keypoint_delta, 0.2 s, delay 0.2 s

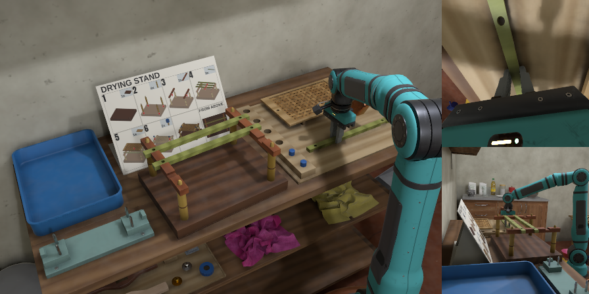R 364 950 1247, 0 100 0, -46 0 89, 19. Base. Camera 975, -2 62 79, 100 4 0

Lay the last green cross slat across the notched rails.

R500466500491500517508500483 B500500500
